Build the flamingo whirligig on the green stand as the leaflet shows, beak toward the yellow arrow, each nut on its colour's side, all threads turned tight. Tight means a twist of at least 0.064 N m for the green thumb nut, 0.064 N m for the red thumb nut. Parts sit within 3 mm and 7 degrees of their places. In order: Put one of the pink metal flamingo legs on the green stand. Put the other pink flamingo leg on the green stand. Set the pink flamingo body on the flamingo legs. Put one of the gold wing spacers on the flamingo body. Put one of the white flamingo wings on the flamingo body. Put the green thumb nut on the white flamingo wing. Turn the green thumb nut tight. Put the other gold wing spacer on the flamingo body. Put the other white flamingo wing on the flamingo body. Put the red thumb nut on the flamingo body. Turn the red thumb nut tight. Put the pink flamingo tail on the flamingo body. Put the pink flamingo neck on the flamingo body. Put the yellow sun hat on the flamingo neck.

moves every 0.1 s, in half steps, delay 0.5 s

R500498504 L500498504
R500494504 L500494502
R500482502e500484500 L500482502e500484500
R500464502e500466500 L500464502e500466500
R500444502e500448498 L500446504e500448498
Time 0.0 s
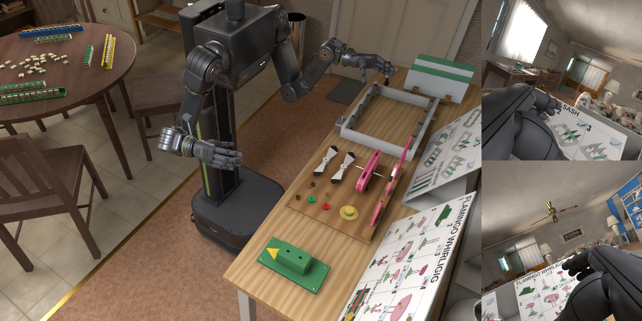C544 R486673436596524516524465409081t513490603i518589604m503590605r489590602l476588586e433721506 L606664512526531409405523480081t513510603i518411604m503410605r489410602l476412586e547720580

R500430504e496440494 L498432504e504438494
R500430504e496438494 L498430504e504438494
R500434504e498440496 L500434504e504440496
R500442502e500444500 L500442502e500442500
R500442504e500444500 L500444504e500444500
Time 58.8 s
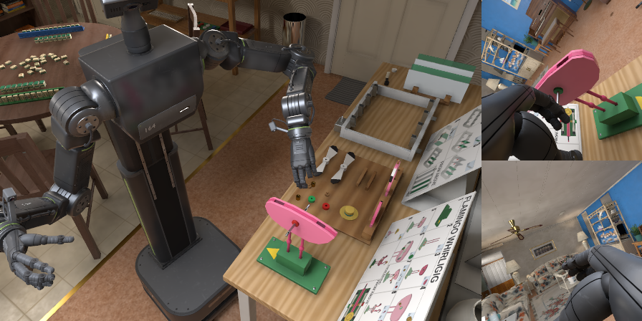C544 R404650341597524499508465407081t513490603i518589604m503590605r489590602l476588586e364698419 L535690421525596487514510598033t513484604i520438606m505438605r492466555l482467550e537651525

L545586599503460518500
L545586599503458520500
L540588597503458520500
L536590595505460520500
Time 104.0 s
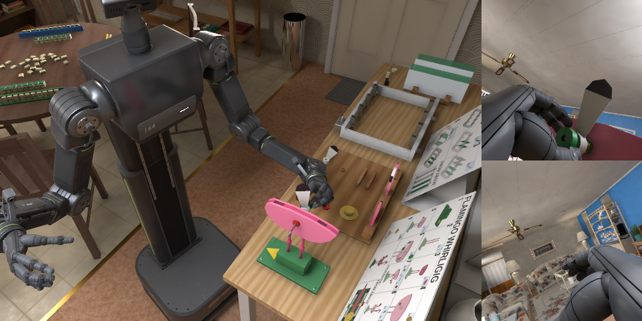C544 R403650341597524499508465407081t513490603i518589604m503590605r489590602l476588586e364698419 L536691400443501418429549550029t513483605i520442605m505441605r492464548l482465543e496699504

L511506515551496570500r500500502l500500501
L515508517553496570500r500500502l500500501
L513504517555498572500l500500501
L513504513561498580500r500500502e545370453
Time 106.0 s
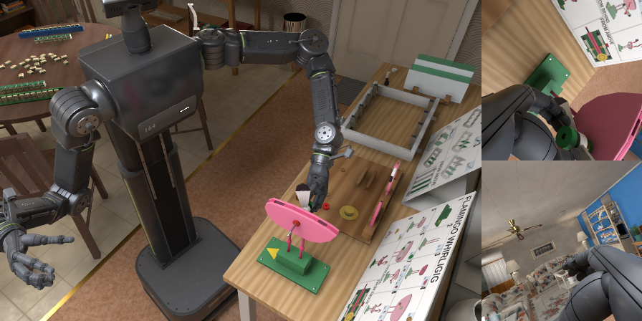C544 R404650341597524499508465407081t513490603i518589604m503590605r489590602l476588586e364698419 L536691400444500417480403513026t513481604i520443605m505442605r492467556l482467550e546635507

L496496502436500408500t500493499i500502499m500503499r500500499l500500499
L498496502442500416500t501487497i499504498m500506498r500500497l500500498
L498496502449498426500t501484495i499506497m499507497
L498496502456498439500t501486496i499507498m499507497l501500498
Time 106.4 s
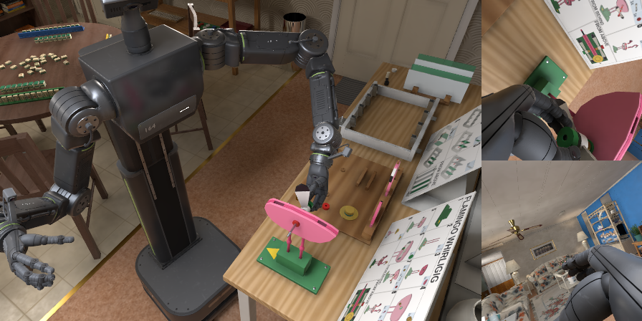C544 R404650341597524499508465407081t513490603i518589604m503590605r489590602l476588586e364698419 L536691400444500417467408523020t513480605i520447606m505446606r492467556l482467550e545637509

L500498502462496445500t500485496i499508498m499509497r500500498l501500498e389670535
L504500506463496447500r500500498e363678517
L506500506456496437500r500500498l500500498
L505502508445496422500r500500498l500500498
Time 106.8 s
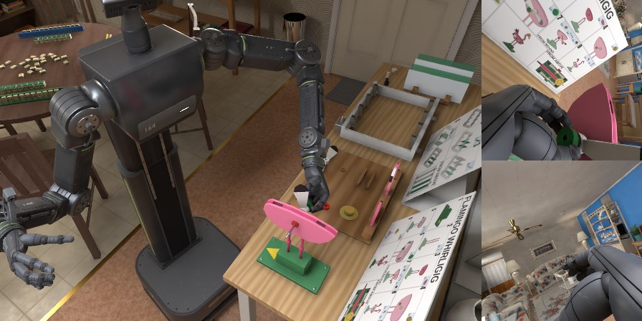C544 R404650341597524499508465407081t513490603i518589604m503590605r489590602l476588586e364698419 L535691400442500418432445548018t513478604i520448605m505447605r492467554l482467549e540653516

L505504510434496407500
L501506512425496399500i499506498r500500498l500500498e333604366
L499506510421496392500e399554363
L496504506417498390500e463516371
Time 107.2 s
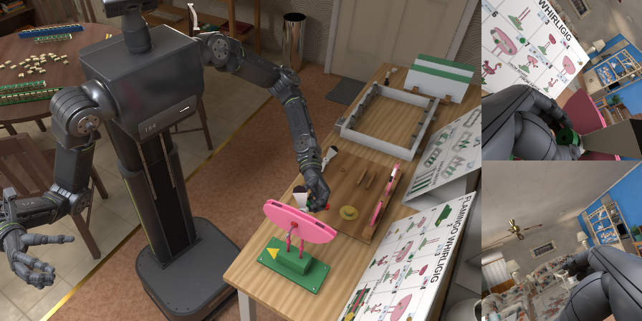C544 R404650341597524499508465407081t513490603i518589604m503590605r489590602l476588586e364698419 L535690399442501419420479557017t513478604i520449605m504448605r492467552l483467547e521679519

L498500504432496409500r500499499l500499499
L498498502454498443500
L498498502478498472500
hold
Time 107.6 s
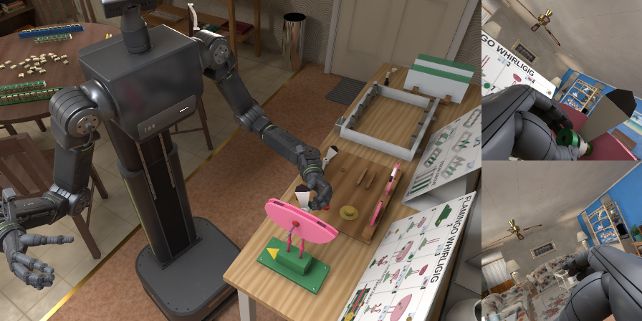C544 R403650341597524499508465407081t513490603i518589604m503590605r489590602l476588586e364698419 L536691400443502418426542553017t512478604i520449605m504448605r492467549l482467544e494700501

Lt500489497i499504499m501506498r500499499l500499499
hold
hold
Lr499499499l500499500
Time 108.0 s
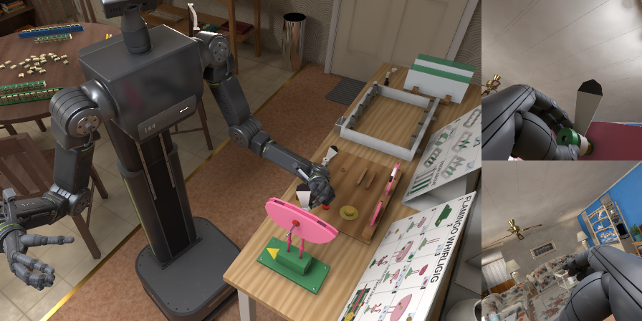C544 R404650340597524499508465407081t513490603i518589604m503590605r489590602l476588586e364698419 L536691400444500417449579534017t513478604i520449605m504448606r492466548l482466544e493700490

Lt500492498i500504499m500504498e506498506
Lt500498500i500501500m500501500r500500501l500501500
L498500502t500501500i500499500m500499500r501501501l500501500
Lt500501500i500498500m500499500e508498507
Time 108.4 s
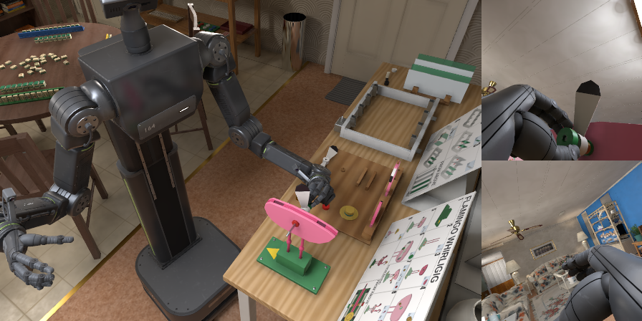C544 R404650341597524499508465407081t513490603i518589604m503590605r489590602l476588586e364698419 L536691400444500417451581533018t513478604i519448605m506447606r492465547l482465543e494699488

Lt500501500i500498500m500498500
Lt500502500i500497500m500497500
Lt500506500i500492500m500492500r500500501l501500501
Lt500506500i500491500m500492500r500501502l501501503
Lt500503500m500494499r499501505l501501505
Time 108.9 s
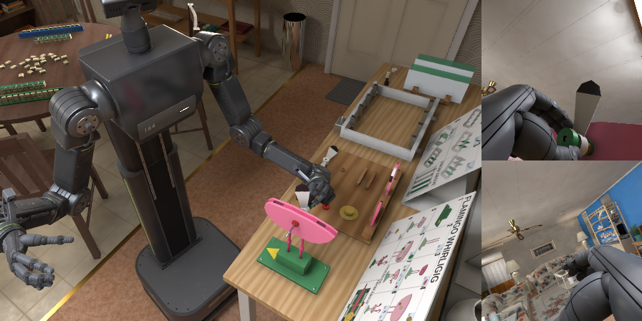C544 R404650341597524499508465407081t513490603i518589604m503590605r489590602l476588586e364698419 L535691400444500417451581533020t513480605i520448606m506446606r492465548l481466543e495699489

hold
Lt500499500
Lm499500500r500500502l500500501
Lr500500502l500500501
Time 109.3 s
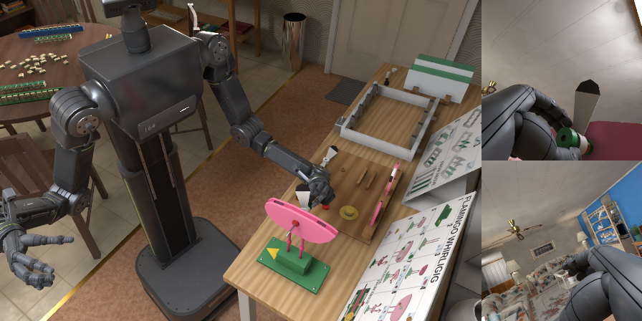C544 R404650341597524499508465407081t513490603i518589604m503590605r489590602l476588586e364698419 L535691400444500417451581533030t513483605i520442606m506441606r492466548l482466543e495699490

Ll500500501
L500498502505500508500l500500501
L500498502526500538500r500500501l500500501
L500500502549500571500
L500498502566500597500l500500501e518490615
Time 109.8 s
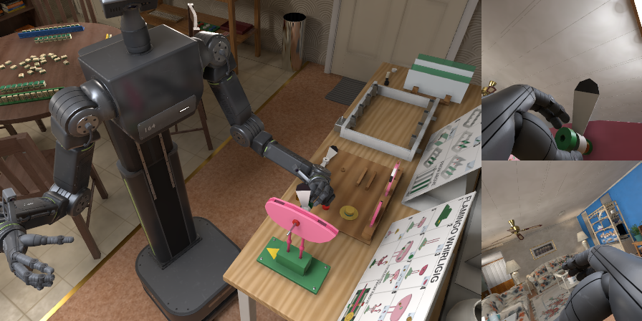C544 R404650341597524499508465407081t513490603i518589604m503590605r489590602l476588586e364698419 L535691400444500417451581533035t513484605i520437606m505437605r492467554l482467548e495699490

L500496502573500609500
L498494502573500611500
L496496500571498607500
L498500502566498597500
L501504508558496584500
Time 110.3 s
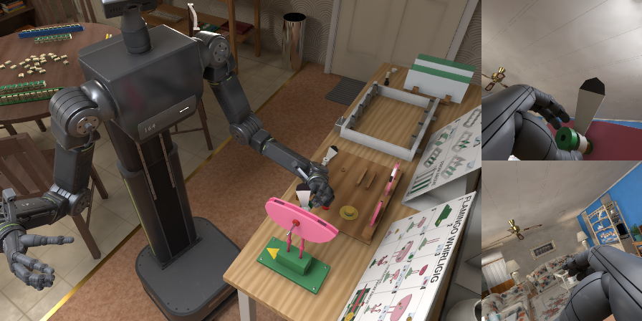C544 R404650340597524499508465407081t513490603i518589604m503590605r489590602l476588586e364698419 L536691400444501417435562545035t513484605i520437606m505437605r492467555l482467549e494700499

L509508515555496574500
L513508517553496572500
L515506517555496572500
L515504515557496576500
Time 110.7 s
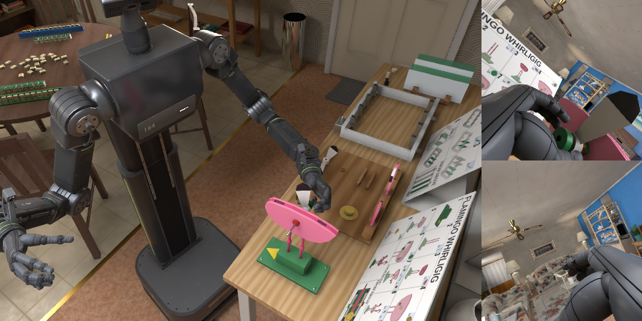C544 R404650341597524499508465407081t513490603i518589604m503590605r489590602l476588586e364697419 L534690398442500419419495558035t513484605i520437606m505437605r492467555l482467550e519682518

L513502511562498584500e542374447
L511500509568500593500e525414450
L506500504557500576500e515448459
L504500504539500547500
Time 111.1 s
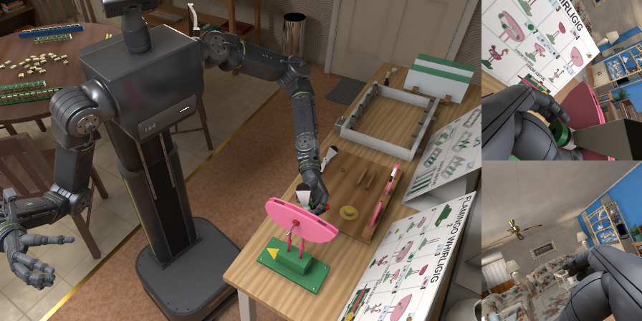C544 R404650341597524499507465407081t513490603i518589604m503590605r489590602l476588586e364698419 L534691398443498418432446549035t513484605i520437606m505437605r492467555l482467550e540652515

hold
hold
hold
hold
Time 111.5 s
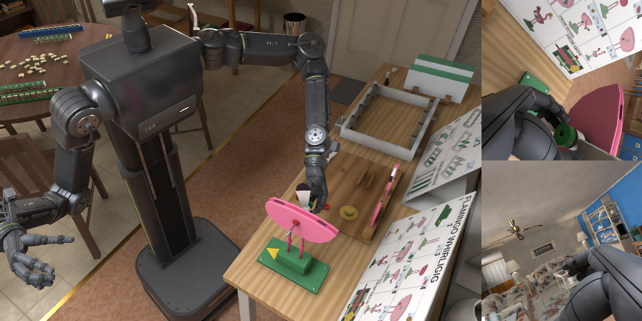C544 R404650341597524499508465407081t513490603i518589604m503590605r489590602l476588586e364698419 L536691400444497417467409525035t513484605i520437606m505437605r492467555l482467550e546636508

Lt500495500i500505500m500505500
L500500504i500506500
Lt500495500i500506500m500505500
Lt500495500i500506500m500505500
